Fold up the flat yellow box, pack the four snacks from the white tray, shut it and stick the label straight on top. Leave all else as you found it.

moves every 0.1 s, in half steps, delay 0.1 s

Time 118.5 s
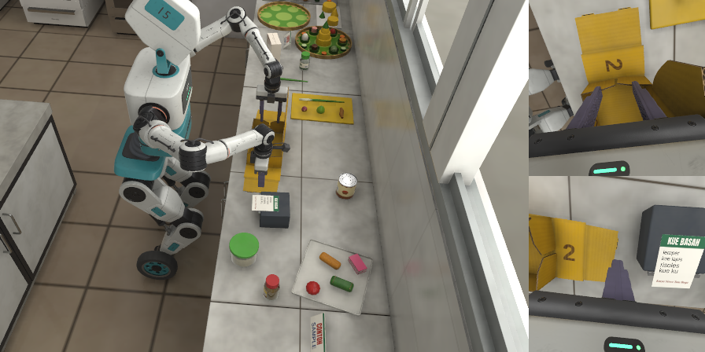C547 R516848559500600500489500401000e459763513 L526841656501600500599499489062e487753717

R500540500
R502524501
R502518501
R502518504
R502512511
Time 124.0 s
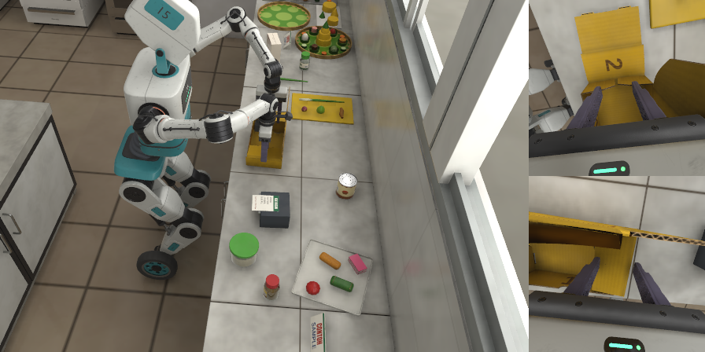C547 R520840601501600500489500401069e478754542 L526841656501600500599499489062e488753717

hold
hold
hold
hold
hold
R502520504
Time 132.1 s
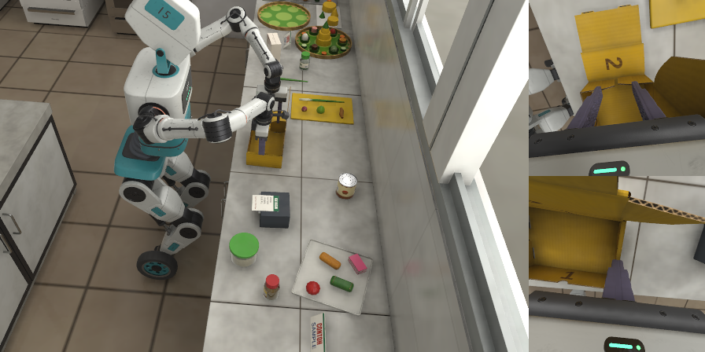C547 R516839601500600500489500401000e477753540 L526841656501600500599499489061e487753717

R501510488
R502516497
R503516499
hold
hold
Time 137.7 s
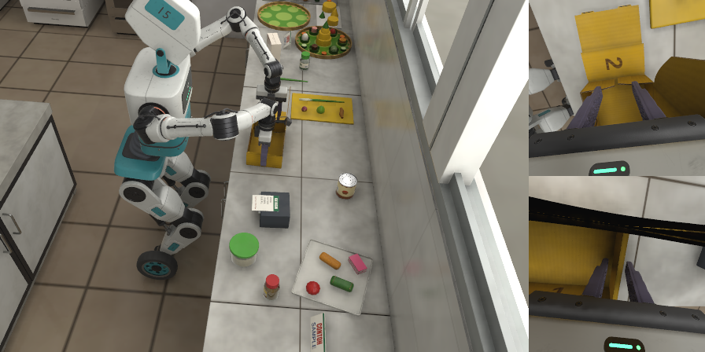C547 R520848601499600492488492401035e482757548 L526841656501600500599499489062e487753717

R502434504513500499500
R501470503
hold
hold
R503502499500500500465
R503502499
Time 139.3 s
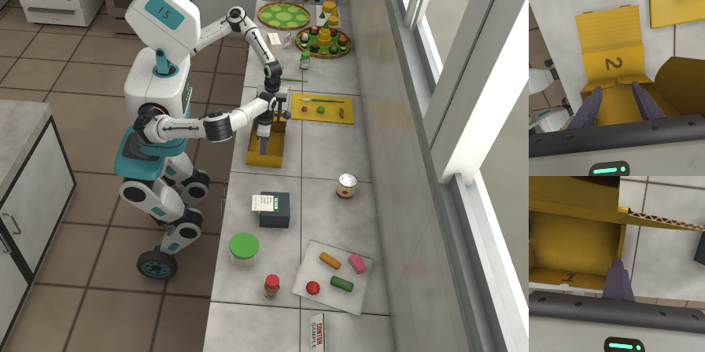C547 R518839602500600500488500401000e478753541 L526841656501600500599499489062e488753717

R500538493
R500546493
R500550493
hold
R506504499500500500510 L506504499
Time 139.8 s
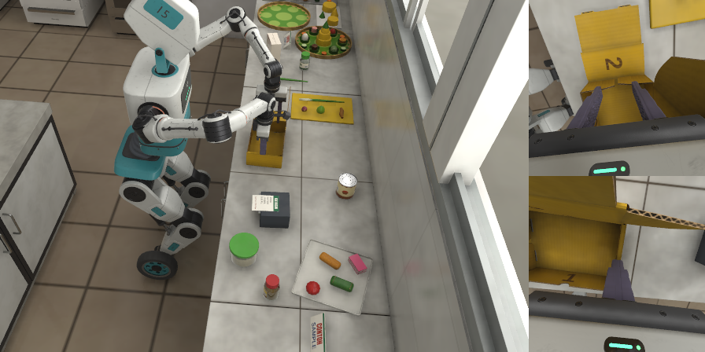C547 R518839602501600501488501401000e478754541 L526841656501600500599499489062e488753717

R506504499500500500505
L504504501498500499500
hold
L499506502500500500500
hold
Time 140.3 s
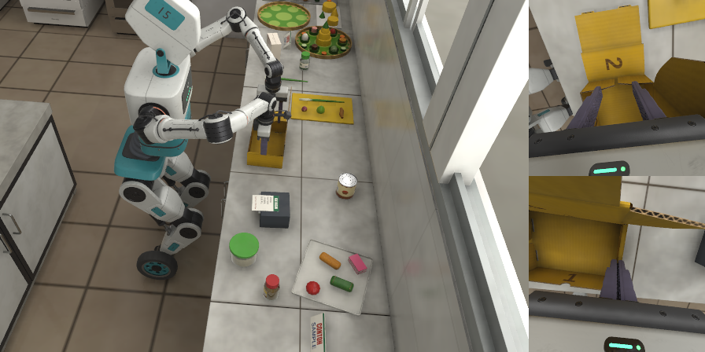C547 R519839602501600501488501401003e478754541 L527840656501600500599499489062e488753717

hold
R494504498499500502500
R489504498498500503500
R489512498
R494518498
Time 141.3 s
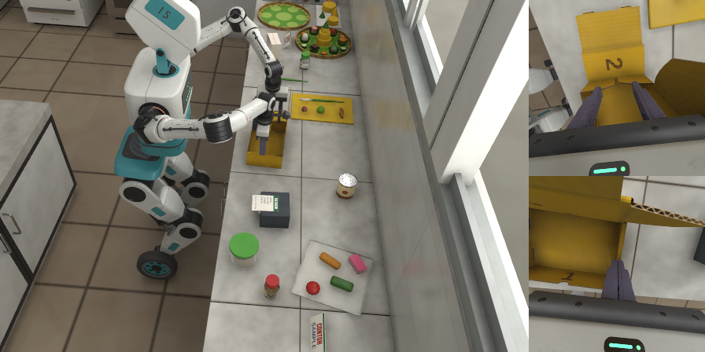C547 R517839601501600500488500401000e477753540 L527841656501600500599499489062e488753717

R509494497490502433500
R510504499490500421500
R507518500491498427500
R506532499491498434522
R505554496493500445500
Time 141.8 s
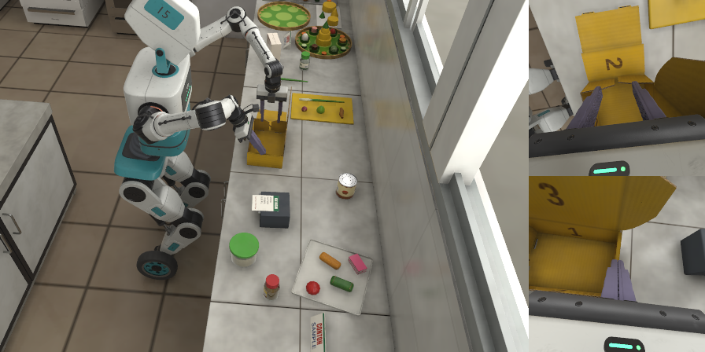C547 R519837601560580492488499401006e472742543 L526840656501600500599499489062e488753717

R504576491496502456483 L503506499
R503502502502498508500 L505504496
R511440512504498519504 L504502498
hold
hold
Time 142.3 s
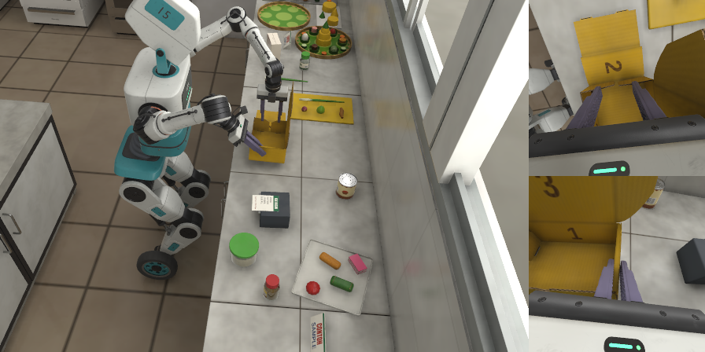C547 R520838602572569490489497401012e476742551 L527840656501600500599499489062e488753717

hold
hold
R508508496506492499503
R516522491506486494495
R520540492503490485500
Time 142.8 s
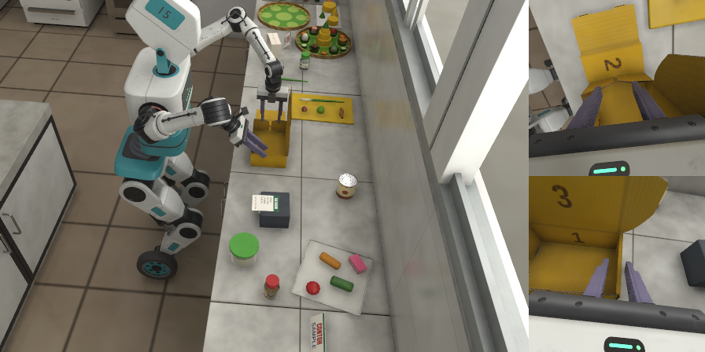C547 R521839602573569495492501400033e475743549 L527840656501600500599499489062e488753717

R520548499501498477466
R512532503499500483500
R504510501500500493500
hold
R500500500 L500500500
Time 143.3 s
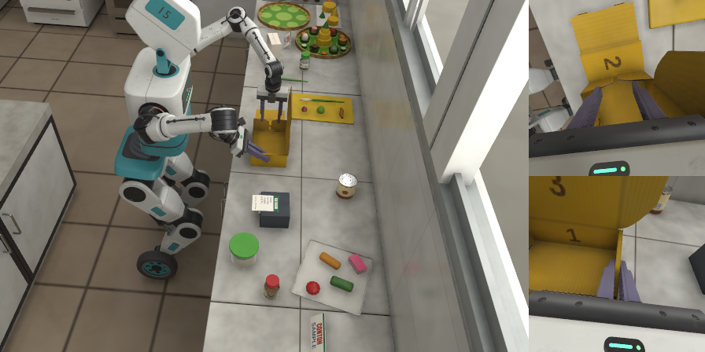C547 R525846601581559497495502400009e482754550 L527840656500600500599500489062e488753717

L500486500
L501474506500506500484
L502476533500536500500
L502488562500568500469
L502494576500582500500e476512561
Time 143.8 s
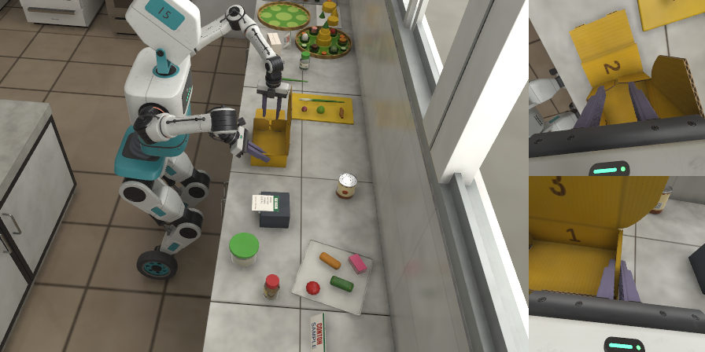C547 R525846601580559497495502400009e482754550 L527836661500600500596500471037e486752720

L504496577500586500484e474512557
L505498575502586501500
L504502573502586501485
L506508574501586498500
L506516571501584498500e473520544
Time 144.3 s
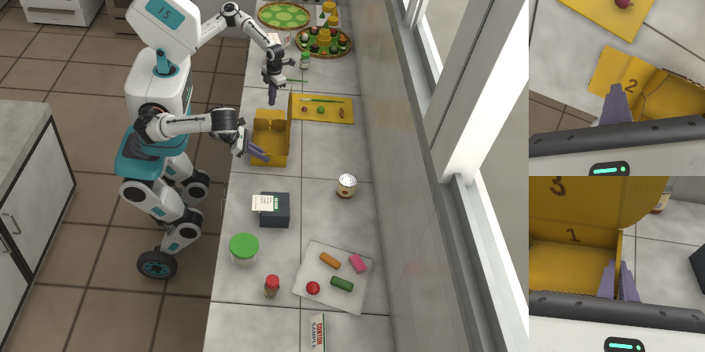C547 R525846601580559497495502400009e481754550 L528836681500600499545499411000e479758736

L503524567502572501500
L503534560502558501500
L502548547500532500500
L501558532501510498500
L499556516
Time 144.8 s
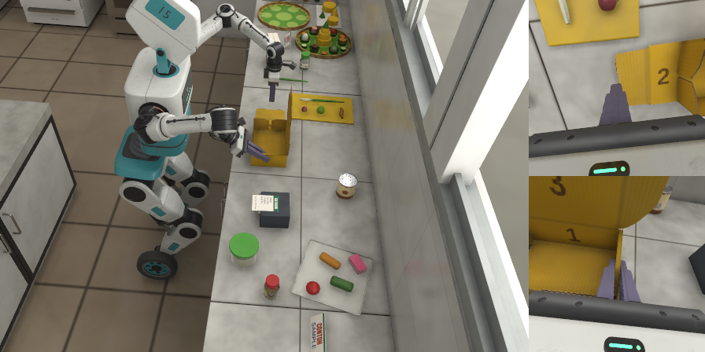C547 R525846601580559497495502400009e482754550 L529847698500600499496500400000e473766747

L501546506
L502526501500500500500
hold
hold
hold
hold
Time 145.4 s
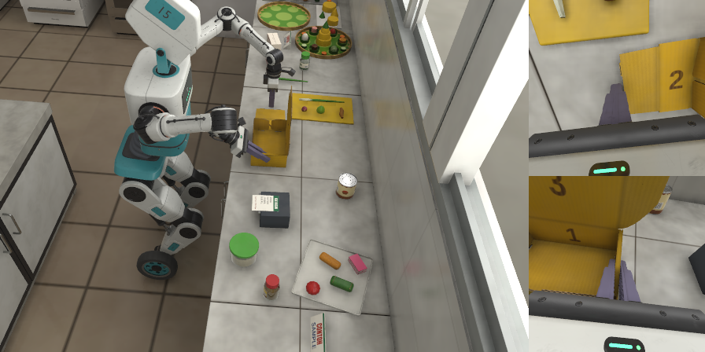C547 R525846601580559497495502400009e482754550 L529853699500600500496500400000e474769747

R499498502 L498498499
L497496501
hold
hold
hold
L499514502
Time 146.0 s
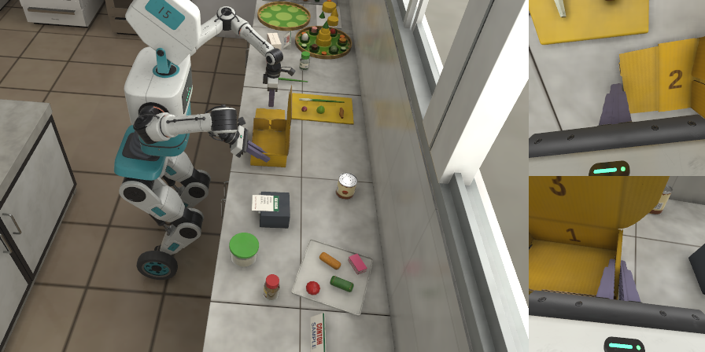C547 R525846601580559497495502400009e482753551 L529853699500600500496500400000e473769748

L499526504
L499524502e505502496
L499516497
R498500499 L499506490
L498502484
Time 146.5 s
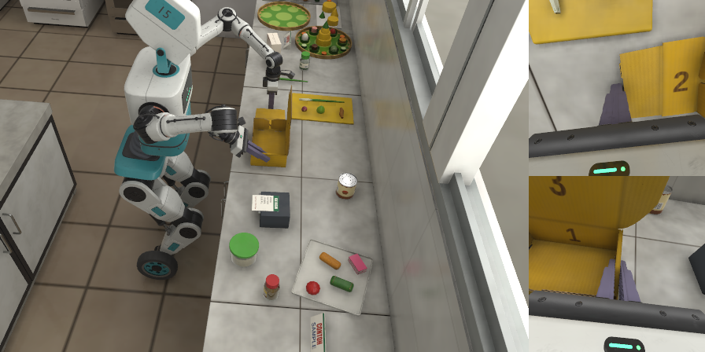C547 R525846601580559497495502400009e482753551 L529858699500600500496500400000e474769747

hold
hold
hold
L498482492490502501500
L499462487480502501500
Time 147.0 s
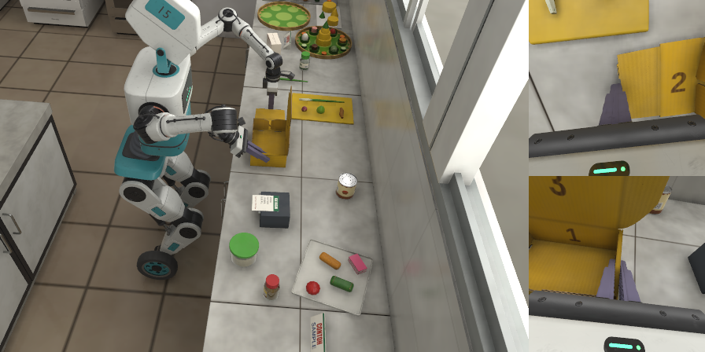C547 R524846601580559497495501400009e482753551 L528857697500600500496500400000e475769746

L499450483474500502500
L498448477472500503500
L498452470473500501500
L499458466476500501500
L498466460480500501500
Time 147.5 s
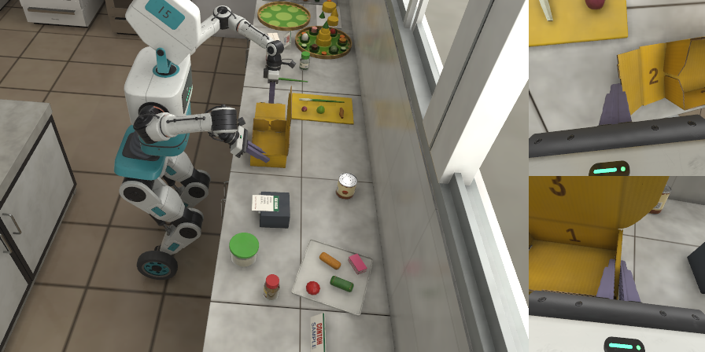C547 R524846601580559497495501400009e482753551 L528845692499597477496477403000e469770752

L497478457487500501500e503492495
L497498457
L498516460
L498540470503500499500
L498548477506500499500
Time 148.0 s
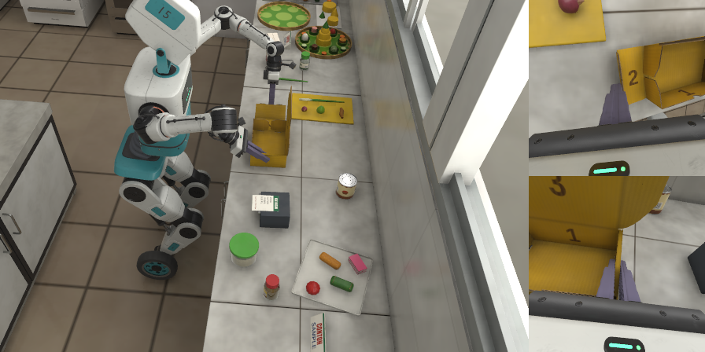C547 R524846601580559497495501400009e482753551 L528843682499596470496470405000e471769750

L498518474513500499500
L498478467520500499500
L499458458523502498500
L498458453522500500500e537452438
L498462446520500499500
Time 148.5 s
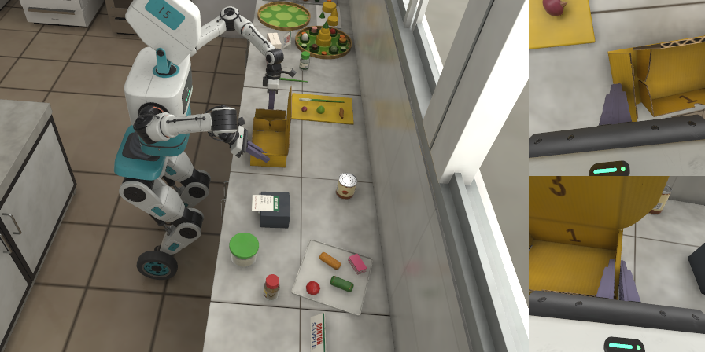C547 R524846601580559497495501400009e482753551 L527842674499599486495486401000e478765741

L497468440518500498500
L498480438514500500500
L497492440510500499500
L497502447
L498506460500500500540
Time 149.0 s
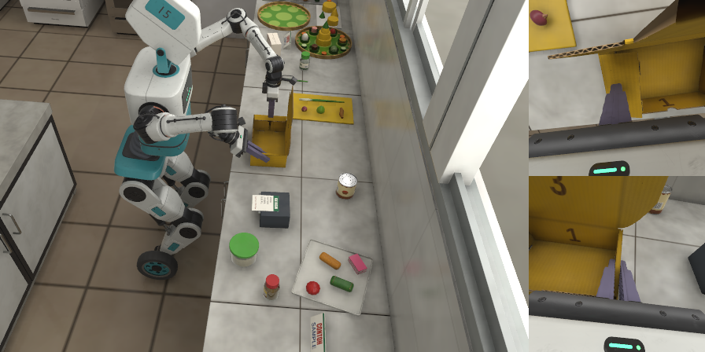C547 R524846601580559497495501400009e482753551 L527837658500600500496500400000e487757723

L501508488500500500540
L499508512500500500540e496498507
L500506514498500499540
L500504507500500500540
L500514500500500500540
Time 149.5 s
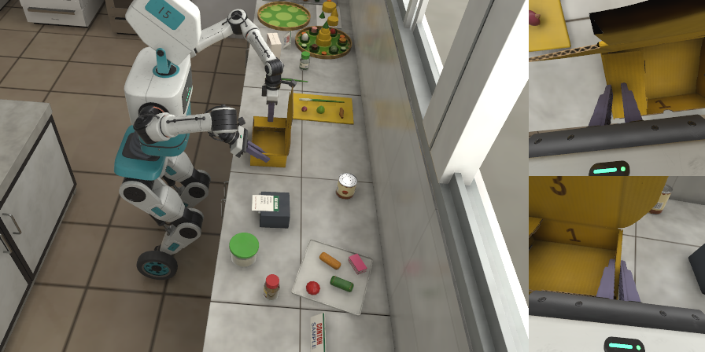C547 R524846601580559497495501400009e482753551 L526838657500600500496500400029e488757720

L501524496500500500511
L501522491
L501516488
L498510492
hold
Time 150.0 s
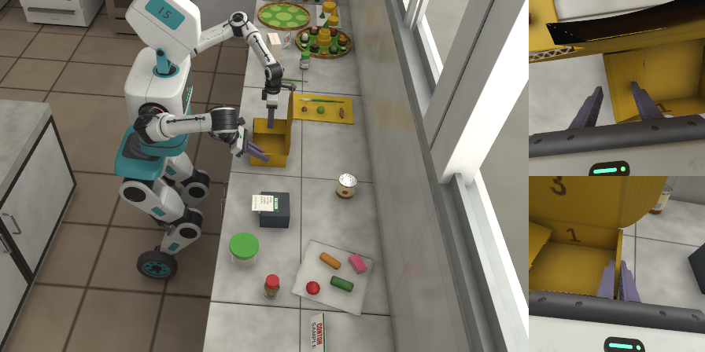C547 R524846601580559497495501400009e482753551 L527843655500600500496500400053e490759719

hold
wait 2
L500516500
L500528500
L501536503
L500540507500500500492
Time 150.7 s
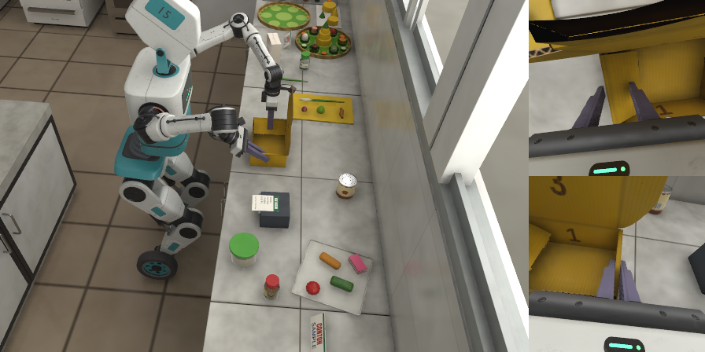C547 R524846601580559497495501400009e482753551 L526845655500600500496500400051e490760718

L502536508
L500526507e503506499
L499514504
L501506503
hold
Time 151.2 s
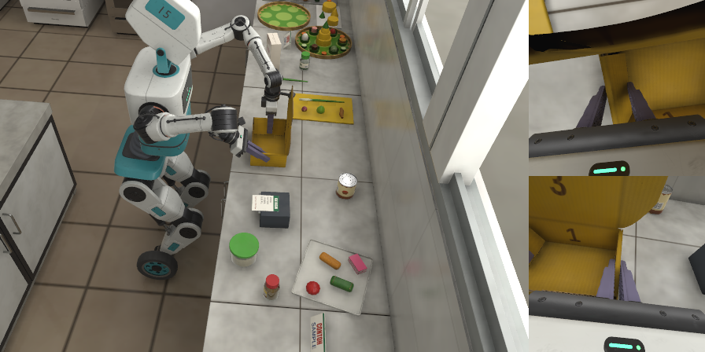C547 R524846601580559497496501400009e482753551 L526853656500600500496500400043e491763719

L502502501502500501460
L500500500502500501460
L500500500500500500473
hold
hold
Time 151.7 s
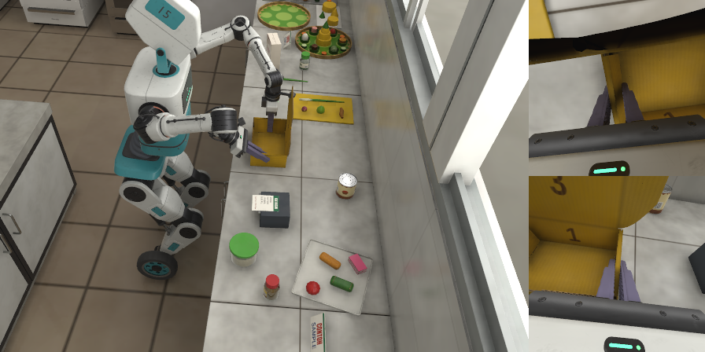C547 R524846601580559497495502400009e482753550 L527853656500600499496499400018e491764719

L499498494493500500500
L501496496486502500500
L500498500493502500500
L501500503507500500500
L499502504517500499500
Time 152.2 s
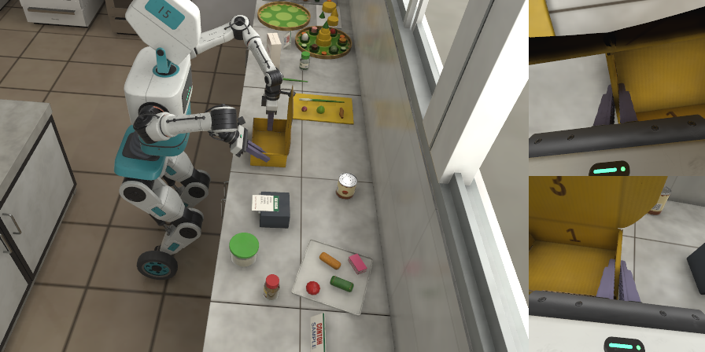C547 R524846601581559496495501400009e482753551 L527853657500600498495498400009e491764721

L500504507523500498500
L499508509520500499500
hold
hold
hold
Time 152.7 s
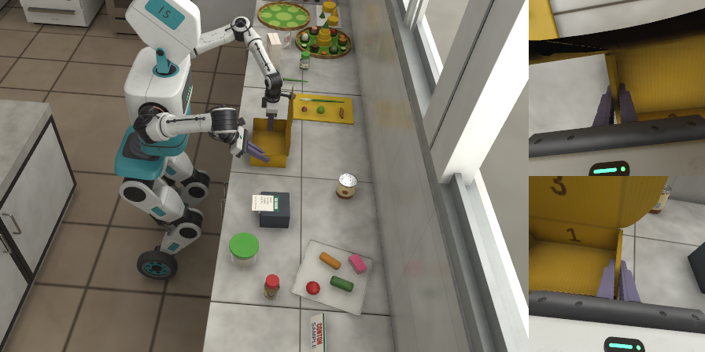C547 R524846601580559497495501400009e482753550 L527853657500600505495505400011e492763716

L499510509526500498500
L499514509536500497500
L498512506531500497500
L498512506520500499520
hold
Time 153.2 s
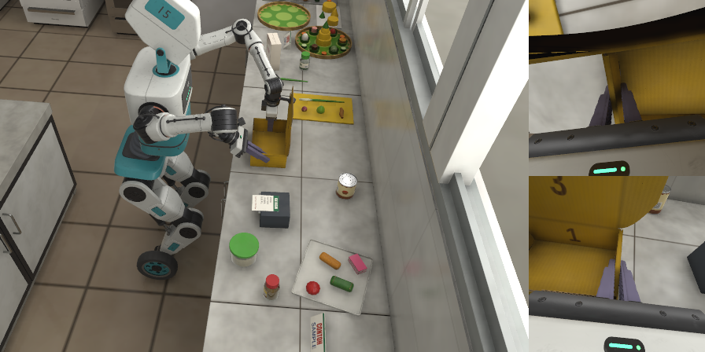C547 R524846601580559497495501400009e482753551 L527853658501598517496517402018e494762710

hold
hold
L500494500504500498500e498486489
L499464494484500499500
L499434490467500502500
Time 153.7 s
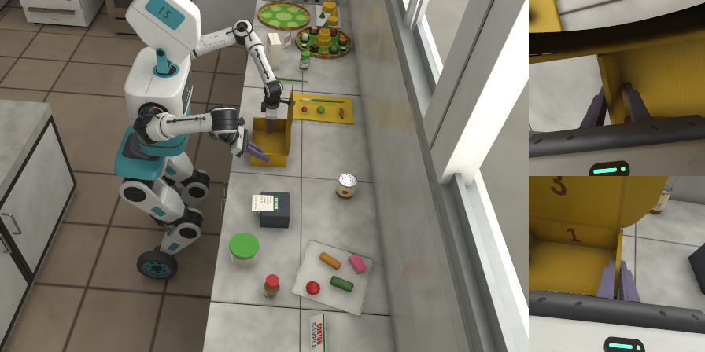C547 R524846601580559497495502400009e482753551 L527854658501598520495520402036e494762707

L504418493470500502500
L506420494480500501464
L505450496
L502484501
hold
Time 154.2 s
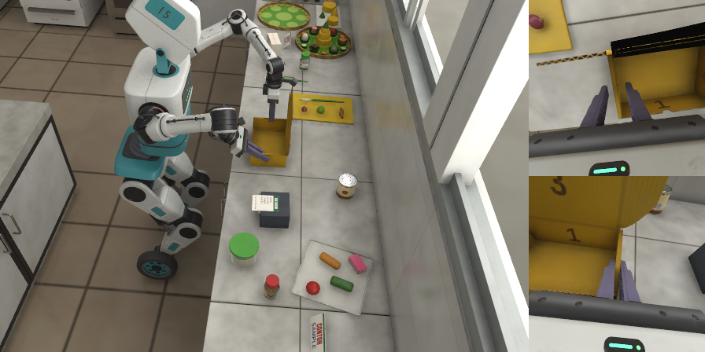C547 R524846601580559497495502400009e482753550 L528836657500600500495500400036e488757720

hold
hold
L500502500
L504510498
L507516497
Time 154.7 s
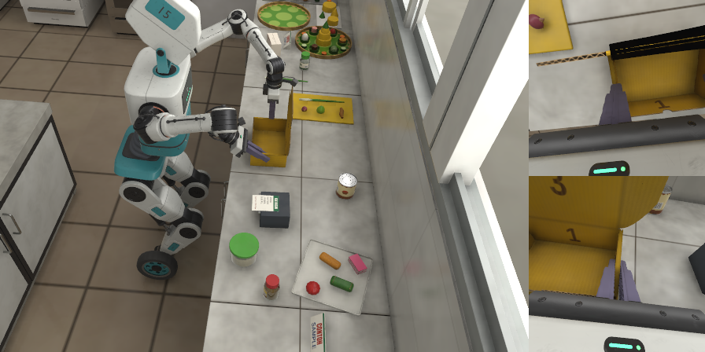C547 R524846601580559497495502400009e482753551 L528837657500600500495500400000e489757720

L504514501
L502514504
L501524506e501504503
L501536506e503508499
L501536506
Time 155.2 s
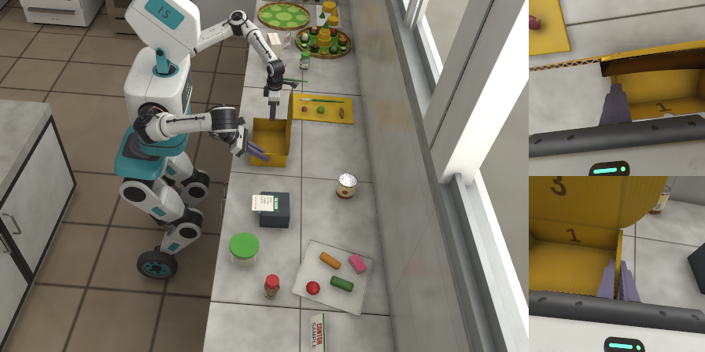C547 R524846601580559496495501400009e482753551 L529839656501600500495500400000e489758719

L500532507
L502518508
L497502508
L478496507
L462494503
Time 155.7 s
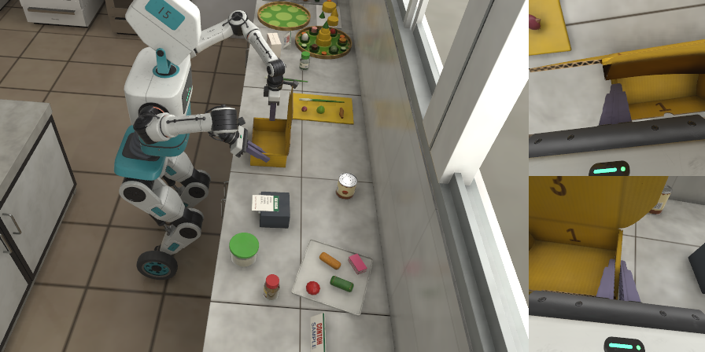C547 R524846601580559497495501400009e482754551 L528839657500600500496500400000e489758719

L471498497
L491510499
L499524502
L501534503
L501536503
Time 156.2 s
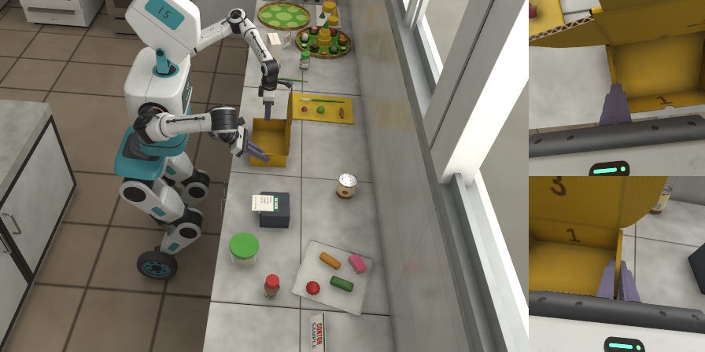C547 R524846601580559497496501400009e482753551 L523839657501600500495500400000e488757722

hold
hold
hold
L501502506e496494502
R502494501 L499466512500500500523e486478510
R500466500 L493432536501500491500e467464535
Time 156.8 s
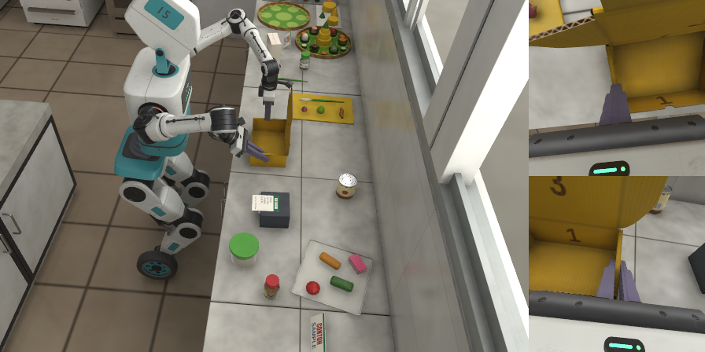C547 R524846601580559497496501400009e482754551 L523839657500600500495500400000e488757722

R498436499 L486414560502500482540e447458561
R497424501502502501500 L485418577504502479540e438466572
R499426497502504501500 L488424583504502479540e435478572
R499426494 L493432587504500479528e432490573
R498428492501502498500 L495436590505500482500e431498567
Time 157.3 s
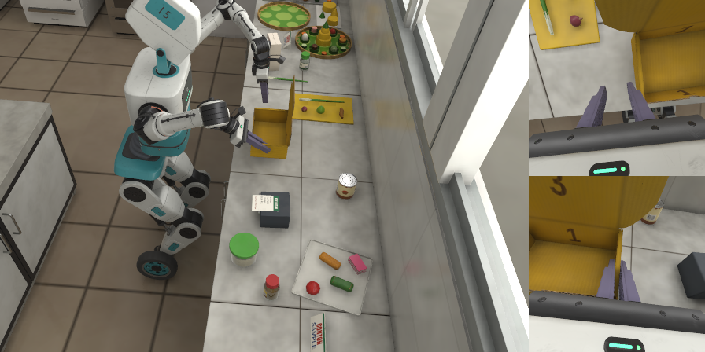C547 R524831601580560497494502400009e473742546 L520819674515599503495503400050e474749737

R499446490 L497438592505502482500
R501466488 L498442590505502482500
R500482493 L498456571506500484500
L499472545504500491500
L500486522503500495500
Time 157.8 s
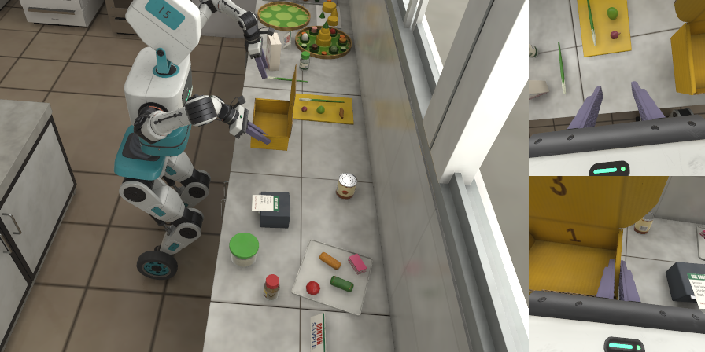C547 R524818598580560496493503400009e464735540 L519803697533594505495507400060e456752754

hold
hold
hold
hold
hold
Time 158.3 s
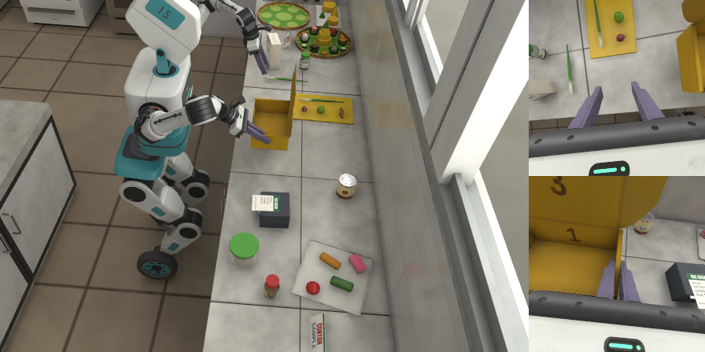C547 R524818598580560496493503400009e464735540 L519801700535593507495509401060e454753756

B500500497
B500500491
B499500483
B499500476
L501500498 B499500470
R501500498 L501500498 B499500463
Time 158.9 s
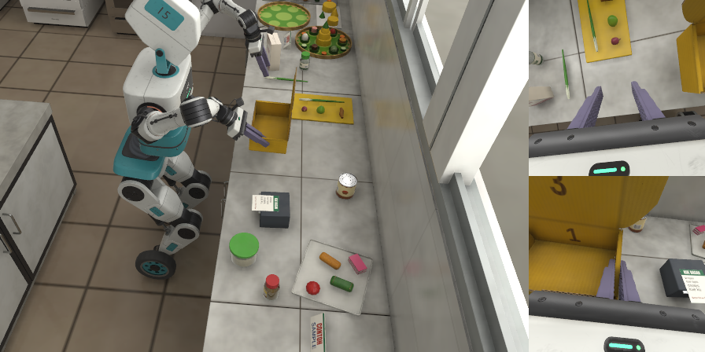C547 R522818593580560492488503401009e460735537 L522801694535594505490509401060e459753753

B499500457
B499500451
R498500499 B499500446
R498500499501502498500 L501500498 B499500441
B499500437
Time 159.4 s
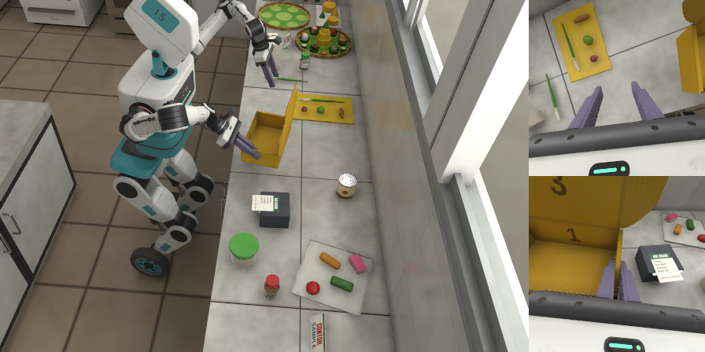C547 R513818573577560479472503404009e442735529 L530801673535594499474509404060e479753742

B498500432
B498500428
B498500425
B498501422
B498501420
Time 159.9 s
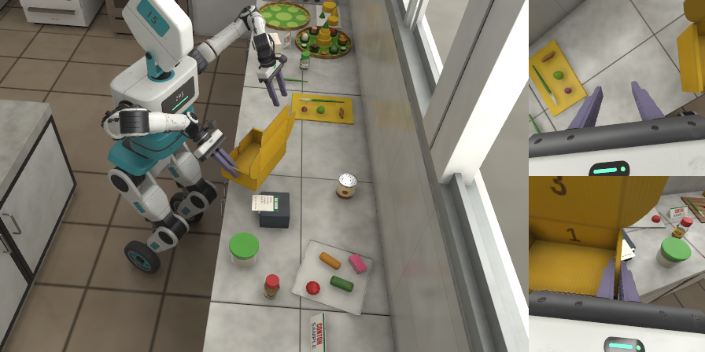C547 R492818547569559459447503415009e412735523 L535801638534594490449509414060e504753718

B498500418
R498500499 B498500417
B498500417
B498500417
B498500417
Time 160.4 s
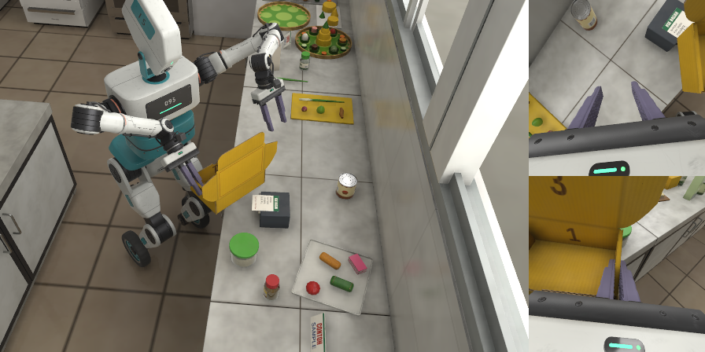C547 R456818523551559438421503438009e369735528 L528801594528594479423509437060e527753676

B498500419
B498500421
B498500423
B498500426
B499500429
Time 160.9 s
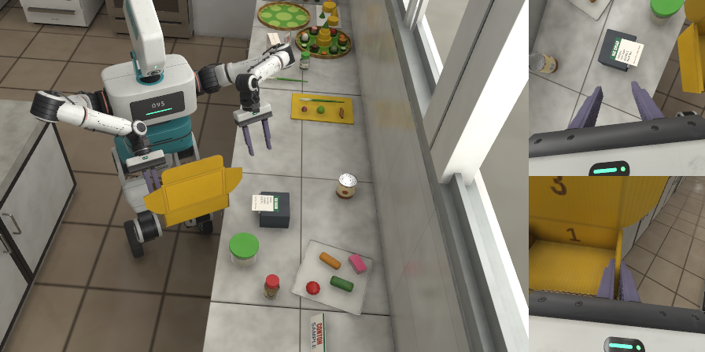C547 R423818513532559426407503462009e344735540 L512801562522594472409509460060e533753645

B499501433
B498501438
B498500443
R502498501 B499500448
B499500453
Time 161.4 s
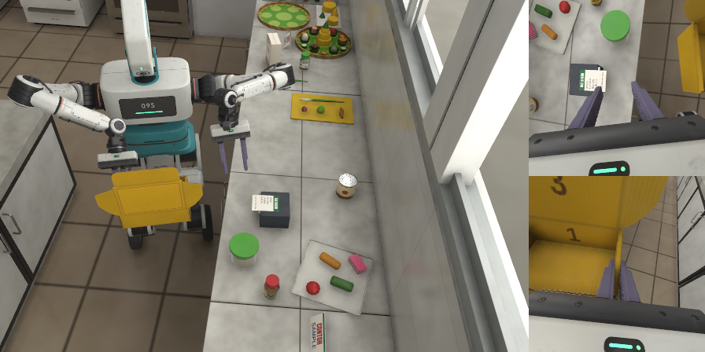C547 R392818512513559420401503487009e322735558 L490801538514594468402509484060e531753613

B499500459
R502500501500500500500 B499500466
B500500472
R501500498 L502500501 B500500479
B500500485
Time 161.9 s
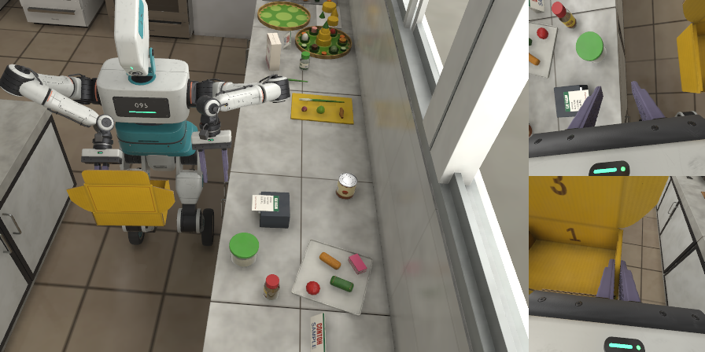C547 R374818516501559420400503501009e312735571 L474801526509594466400509499060e526753594

R503498499 L503500502 B499500492
L502500501 B502500498
B510500501
B521500501
B532500500
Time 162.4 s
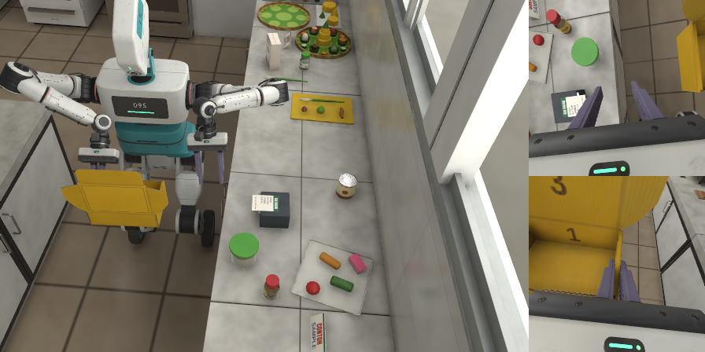C547 R371818515498559419400503504009e310735572 L472801523508593465400509502060e525753590

R499502497 B542500500
B550500500
B556500500
B561500500
B564500500
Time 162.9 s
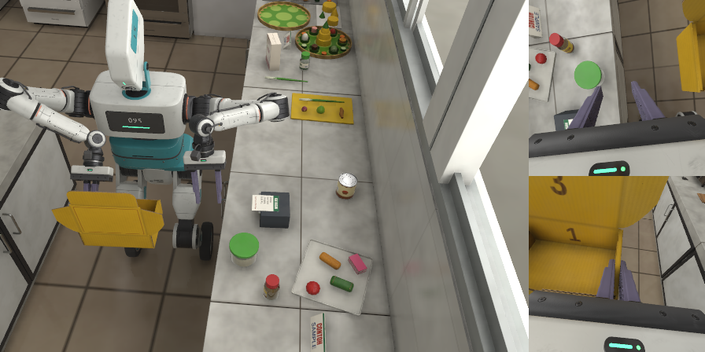C547 R370818491498559420400503504009e310735548 L471801499508593465400509502060e525753566

B566500501
B565500501
B563500500
B558500500
B552500500
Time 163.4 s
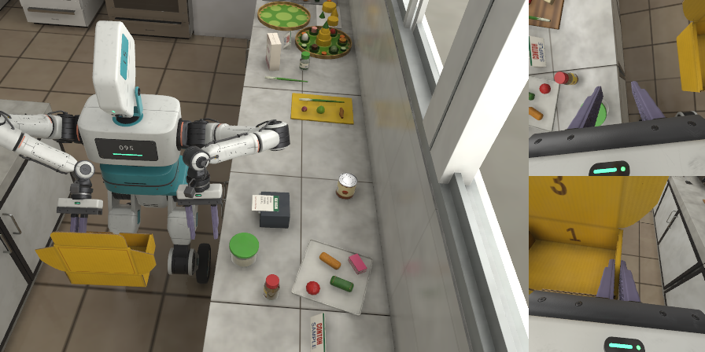C547 R369818455498560420400503504009e309735512 L470801463508594466400509501060e524753530

B544500500
B536500500
B526500501
B515500501
hold
